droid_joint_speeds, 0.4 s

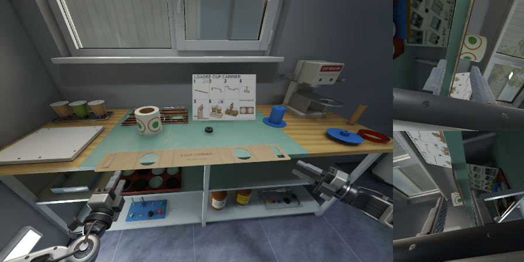R joints 26 63 -50 64 8 54 -36, 526 -379 800, 72 69 0, 0 0 -100, 40. L joints 0 65 -52 122 -64 -66 25, 425 311 800, 99 15 1, -1 0 100, 40. Torso joints 312. Base. Head 4 32. Camera 129 6 1207, 85 6 -53, 7 -100 0

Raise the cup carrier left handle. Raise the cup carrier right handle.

[0.43, -0.35, -0.13, -0.50, -0.29, 0.08, 0.23, 0.68, 0.25, -0.16, 0.09, -0.27, 0.17, 0.28, -0.07, 0.68, 0.000, 0.000, 0.000, 0.000, 0.00, 0.00]
